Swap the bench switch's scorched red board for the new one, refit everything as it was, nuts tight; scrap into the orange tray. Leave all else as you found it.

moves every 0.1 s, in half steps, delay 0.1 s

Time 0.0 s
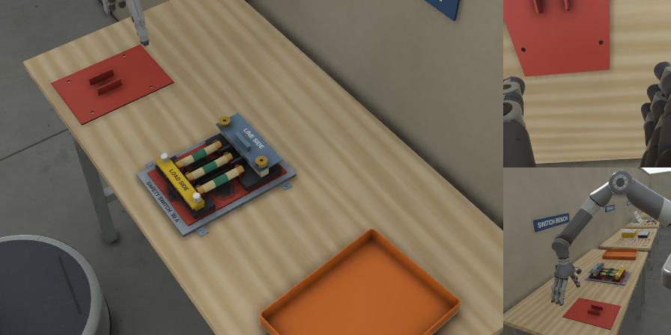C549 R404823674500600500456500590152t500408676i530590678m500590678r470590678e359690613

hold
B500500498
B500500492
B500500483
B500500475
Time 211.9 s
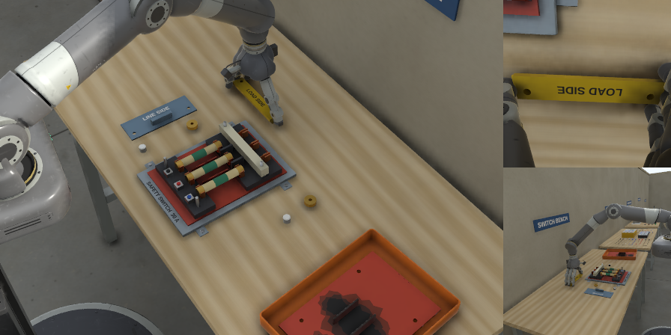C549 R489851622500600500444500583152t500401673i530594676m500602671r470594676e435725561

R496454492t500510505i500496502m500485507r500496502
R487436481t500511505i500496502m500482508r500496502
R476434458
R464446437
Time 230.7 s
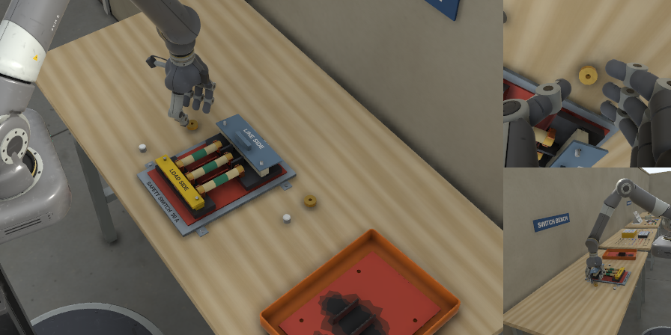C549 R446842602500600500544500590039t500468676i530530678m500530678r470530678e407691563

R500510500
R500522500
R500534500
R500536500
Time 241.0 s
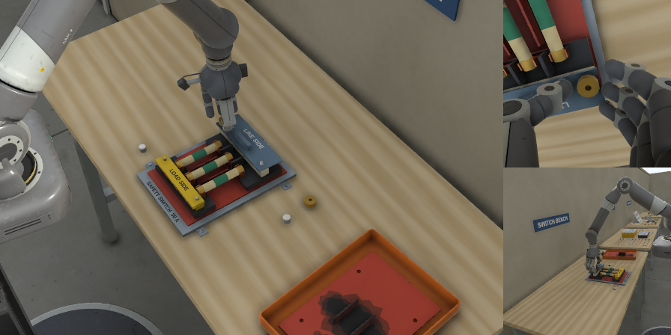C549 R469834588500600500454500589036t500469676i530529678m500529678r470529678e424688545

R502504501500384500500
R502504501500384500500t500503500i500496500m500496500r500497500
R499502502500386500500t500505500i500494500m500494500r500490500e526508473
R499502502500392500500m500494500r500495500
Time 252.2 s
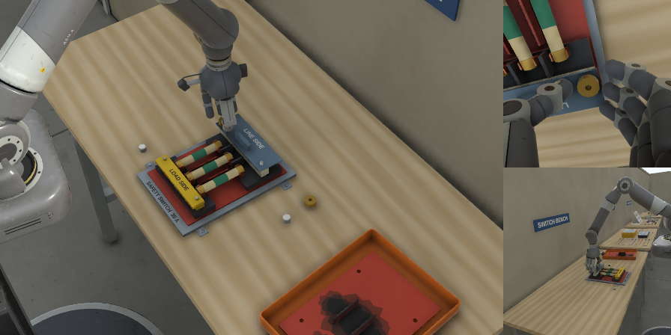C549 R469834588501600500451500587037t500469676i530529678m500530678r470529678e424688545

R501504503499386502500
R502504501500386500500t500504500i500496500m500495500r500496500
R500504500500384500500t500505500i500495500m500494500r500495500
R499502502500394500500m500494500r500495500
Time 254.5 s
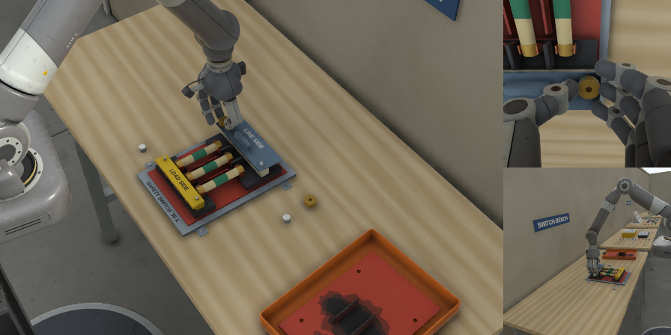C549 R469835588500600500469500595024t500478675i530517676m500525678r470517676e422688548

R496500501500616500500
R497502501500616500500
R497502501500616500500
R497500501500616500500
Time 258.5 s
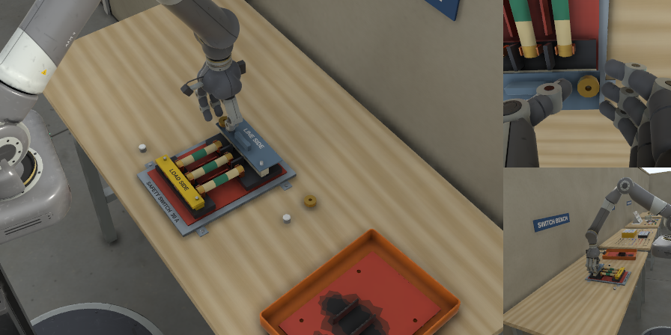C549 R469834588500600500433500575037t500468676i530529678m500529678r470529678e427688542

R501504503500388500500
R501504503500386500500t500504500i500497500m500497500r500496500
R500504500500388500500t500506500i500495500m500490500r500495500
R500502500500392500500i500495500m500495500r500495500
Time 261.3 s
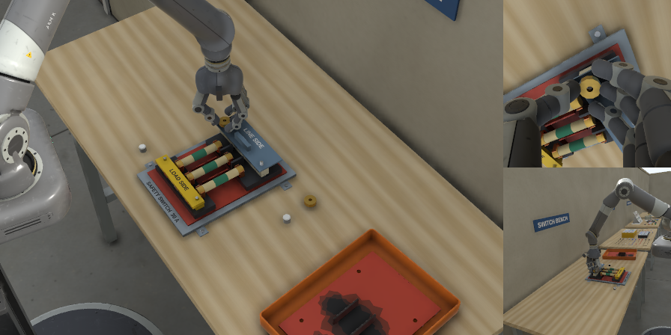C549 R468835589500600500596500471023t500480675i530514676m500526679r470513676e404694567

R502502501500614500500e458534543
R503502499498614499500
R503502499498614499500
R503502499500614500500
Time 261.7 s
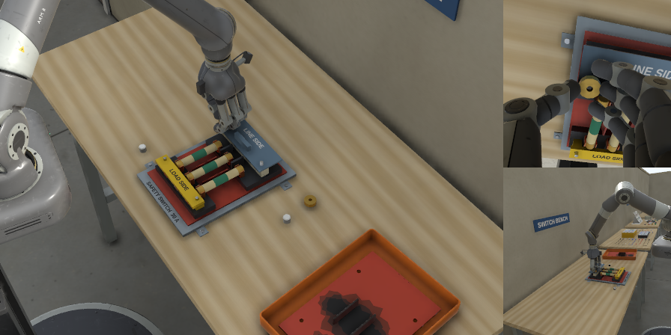C549 R468835589500600500548500412023t500480675i530514676m500526679r470513676e395702575

R501502496500614500500t500511497m500484495
R501502496500614500500
R501502496500610500500t500509497m500487496
R499502496500570500500t500504499m500495499
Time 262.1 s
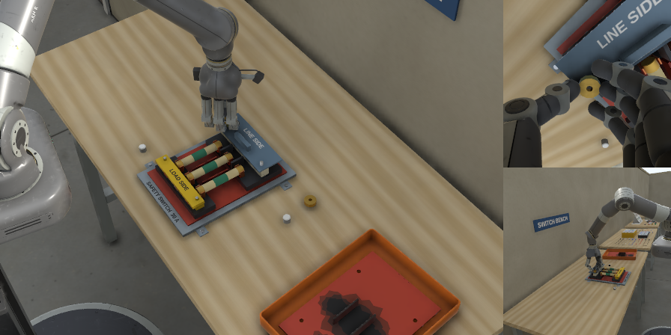C549 R469835589500600500464500407023t500479675i530514676m500526679r470513676e388710582

R499500497500526500500t500500499i500501500m500501500r500501500
Rt500498499i500502500m500502500r500502500
R501498496t500497499i500504500m500503499r500504500
Rt500496500i500505500m500504500r500505500
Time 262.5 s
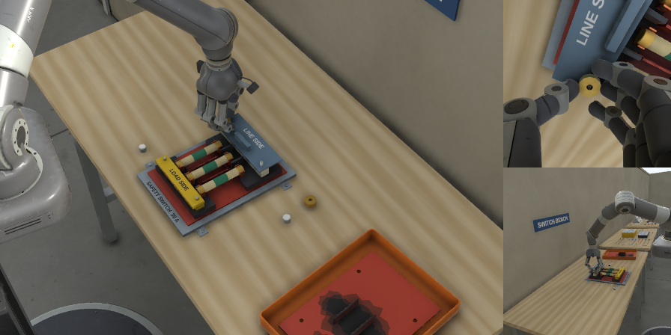C549 R469835589500600500444501417027t500477675i530515676m500528679r470514676e387711582

Rt500490500i500513501m500506499r500513501
Rt500492501i500512502m500502500r500513502
Ri500510502
R500498500m500499500r500506501
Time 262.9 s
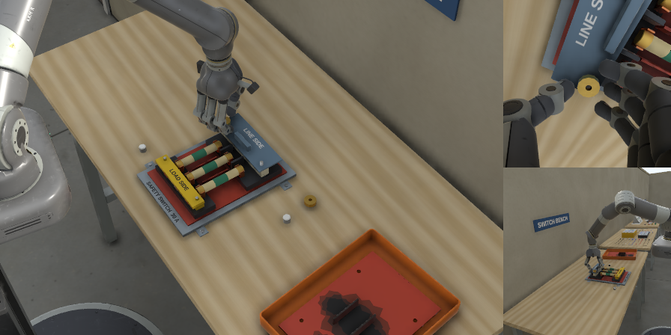C549 R469835589500600500444500417040t500469675i530527678m500532679r470528678e387711582

R500490500i500503500m500499499
R501476498t500499500
R501456496500496500500i500501500
R504438493500492500500
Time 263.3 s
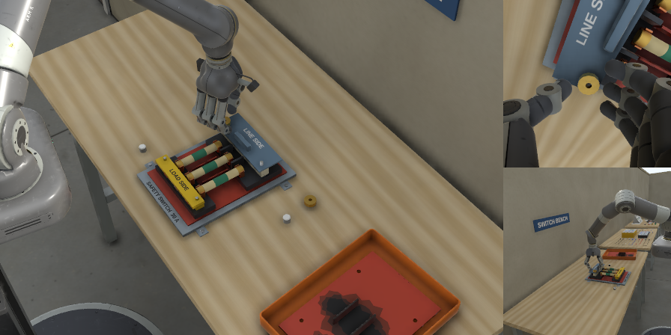C549 R469829589501600500446501416039t500468676i530530678m500531678r470530678e386707581

R514442484499482502500
R527456471497468501500e522470478
R542480457498450499500e543476474
R551498448500436500500e562478468
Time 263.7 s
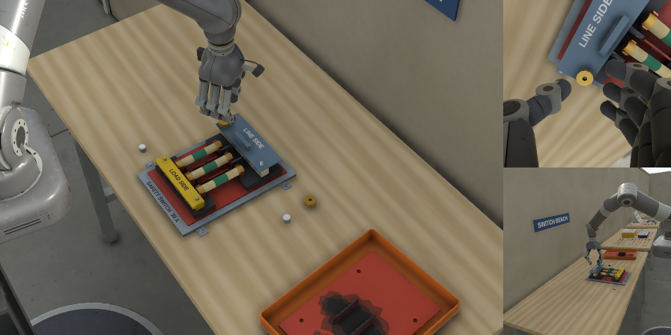C549 R475820583500600500468500405040t500468676i530530678m500531678r470530678e390700576

R558508440500426500500
R565508433500420500500
R566508429500416500500
R567508428500414500500
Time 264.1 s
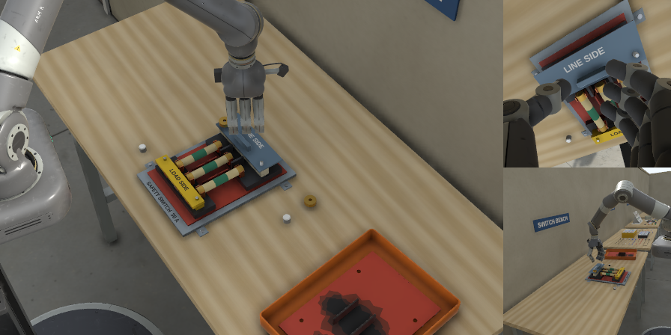C549 R489822568500600500528500404040t500468676i530530678m500531678r470530678e408696566

R566510429500414500500
R568510430500416500500
R566510429500416500500
R566510429500416500500
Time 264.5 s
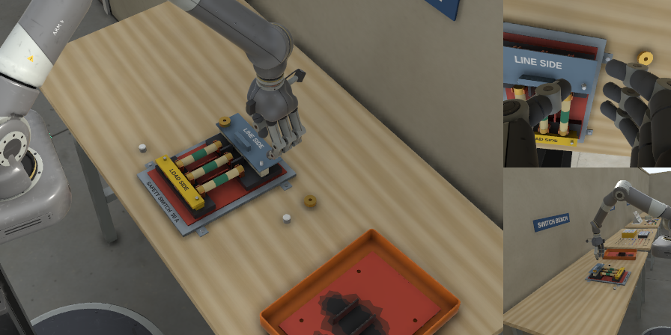C549 R504824553500600500581500441040t500468676i530530678m500531678r470530678e425695552

R562508435500420500500
R557510439500426500500e552514446
R546524452501440498500e546522458
R533540465501456498500e540528469
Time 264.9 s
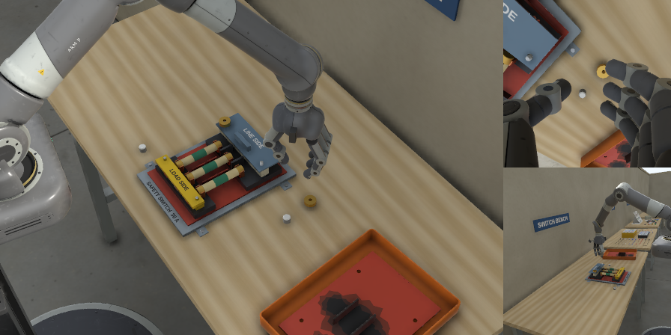C549 R517827540500600500600500493040t500468676i530530678m500531678r470530678e438699540

R520558477500472500500e536536482
R510566489500486500500
R503556497
R501534498501500498500
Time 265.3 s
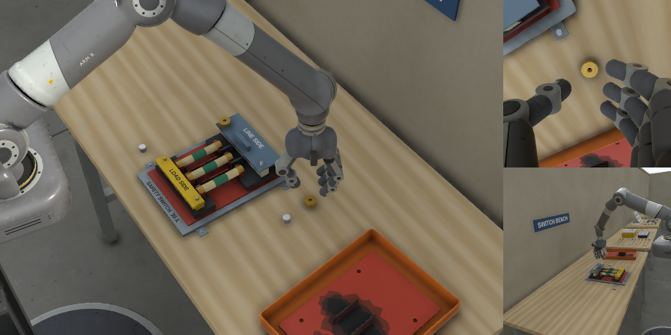C549 R520839536499600500600501507040t500468676i530530678m500531678r470530678e445707537

R500514500
R498504499
hold
hold
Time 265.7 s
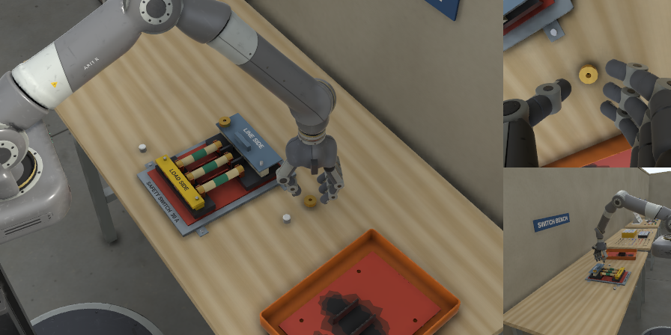C549 R520842536500600500600500507040t500468676i530530678m500531678r470530678e445708537

hold
hold
R502498501
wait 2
R500500500
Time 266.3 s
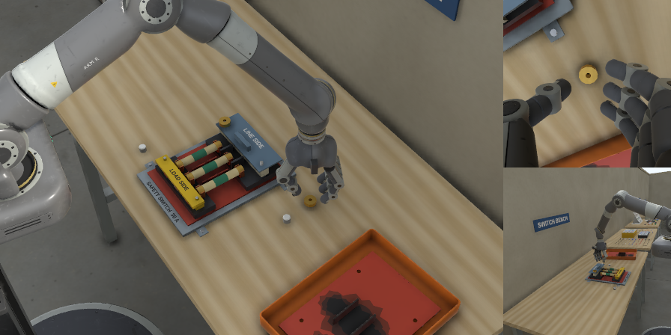C549 R520842536500600500600500507040t500468676i530530678m500531678r470530678e445708537

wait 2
R499510502
R499522502
R499534502
R500538500
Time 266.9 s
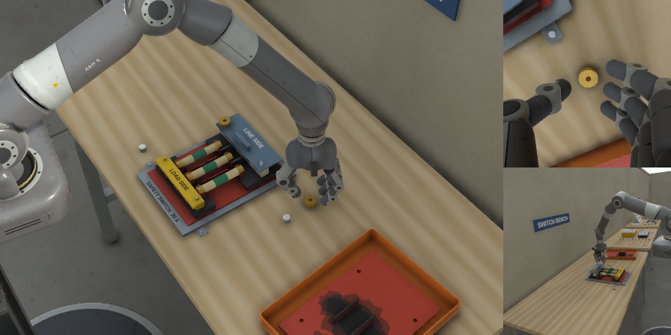C549 R520848537500600500600500507040t500468676i530530678m500531678r470530678e447711538

R500532500
R500522500t500504500i500496500m500496500r500496500
R500510500t500511500i500489500m500488500r500489500
R500504500t500502500i500499500m500499500r500499500
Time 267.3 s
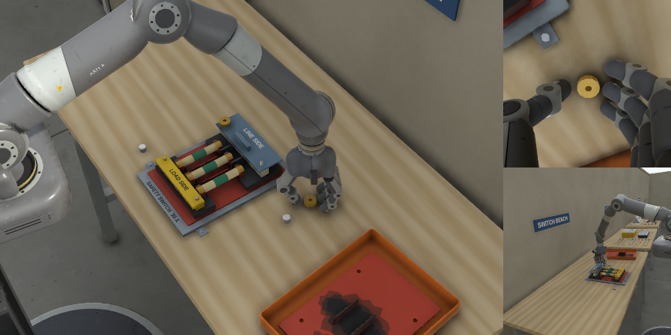C549 R520852537500600500600500507033t500471676i530527678m500527678r470527678e448714538

Rt500502500i500498500m500498500r500498500
R500502500t500501500i500499500m500499500r500499500
Rt500505499i500496500m500496500r500496500
Rt500509498i500495499m500494499r500495499
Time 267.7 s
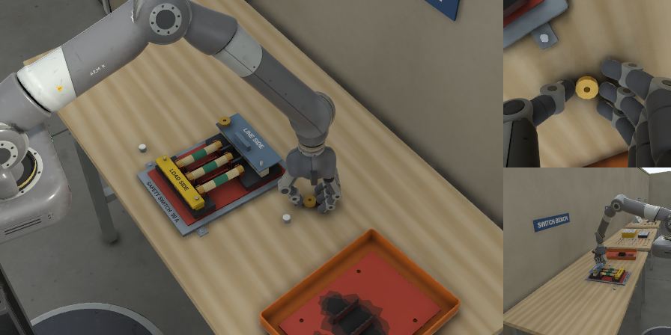C549 R520852537500600500600500507027t500474676i530523678m500524678r470523678e449715538

Rt500500501i500499500m500499500r500499500
Rt500502499i500499499m500498499r500499499
Rt500505498i500498499m500495498r500498499
Rt500509497i500497499m500494498r500497499
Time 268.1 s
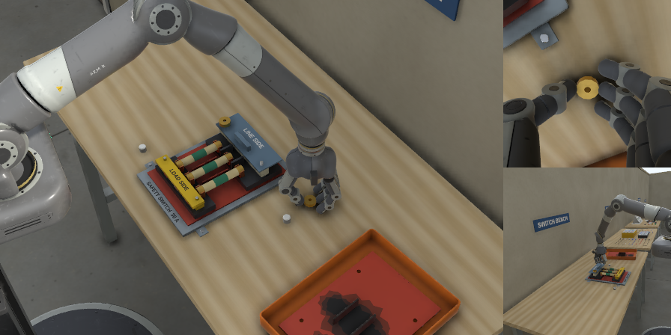C549 R520852537500600500600500507026t500475675i530521677m500524678r470521677e449715538

Rt500508497
Rt500507498i500497500m500493498r500498500
R500498500m500491498r500498500
R500488500
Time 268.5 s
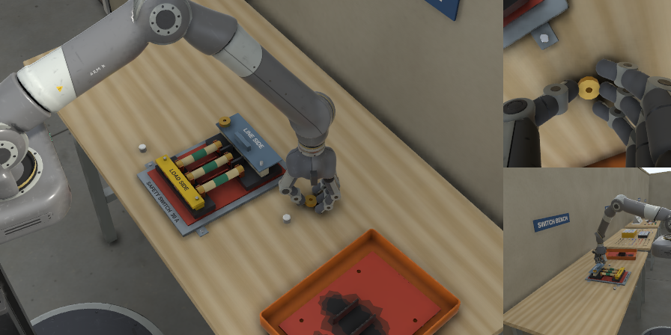C549 R520852537500600500600500507024t500478675i530518677m500525678r470518677e448715538

R498474499500498500500
R497452501500492500500i500499500r500499500
R494436504500484500500
R489438509500466500500
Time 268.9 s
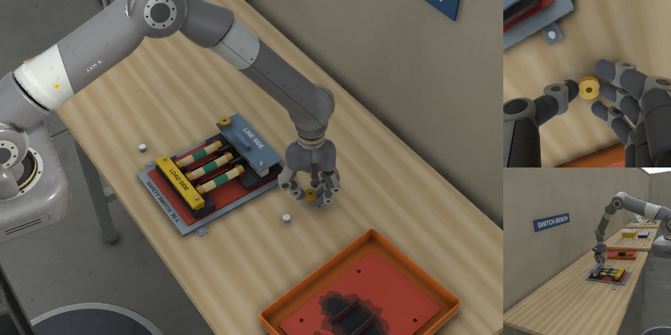C549 R519842537500600500599500514024t500478675i530517677m500525679r470517677e445707537

R482452511500448500500
R478464514500432500500
R473474516500420500500t500507498m500489497r500499500
R471478518500414500500e486466480
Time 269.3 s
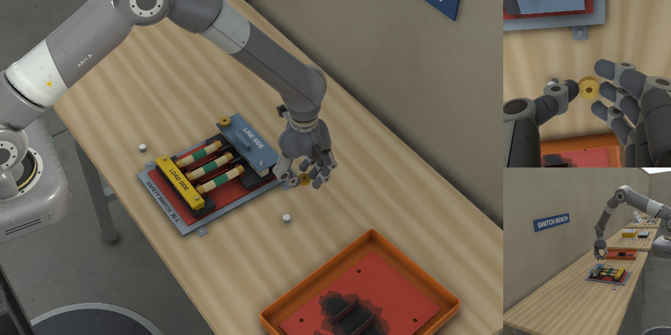C549 R514833541501600500575499566024t500478675i530517677m500525679r470517677e442698532

R471478518500414500500
R472478520500414500500
R473478518502414501500
R473478518502414501500
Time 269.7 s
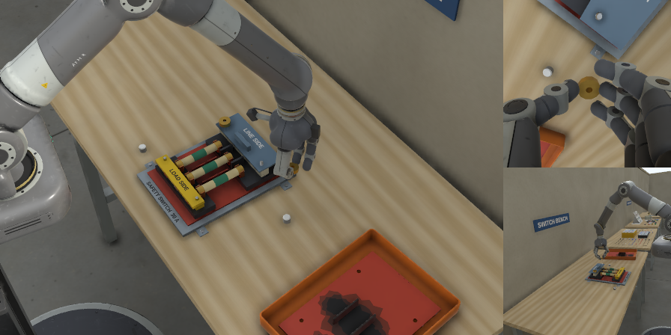C549 R508829544501600502525498597024t500478675i530517677m500525679r470516677e439691526

R473478518502414501500
R471478518500416500500
R471478518500416500500
R473478518501414503500
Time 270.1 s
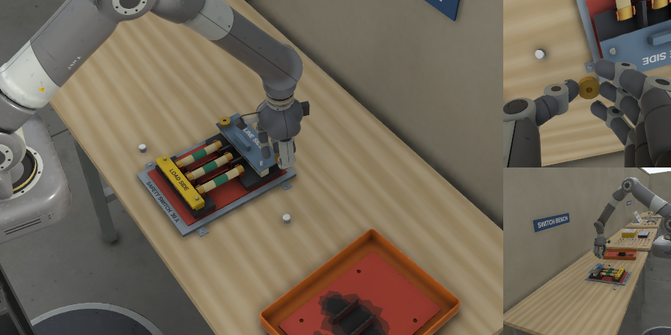C549 R501824549500600502453498588024t500478675i530517677m500525679r470516677e437685520

R473478518501414503500
R473480518502416501500e491486482
R473482518502420501500
R476494515499430502500
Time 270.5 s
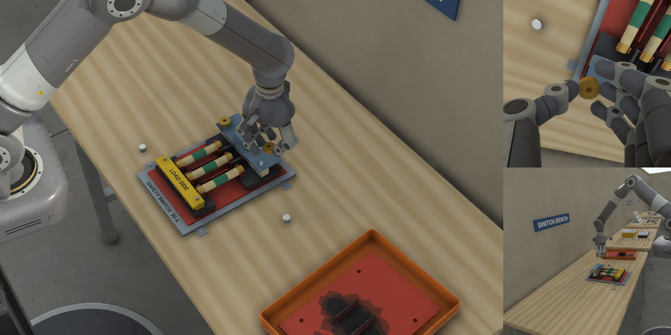C549 R495820553498600502413497549024t500478675i530517677m500525679r470516677e436682515

R482512511499444502500
R489538507499462502500
R494554506500478500500
R497548503
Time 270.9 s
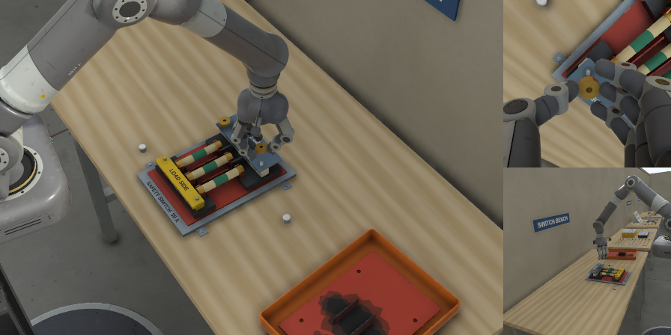C549 R493827554496600501402496519024t500478675i530517677m500525679r470516677e439686515

R497532501502498501500
R498514499
hold
hold
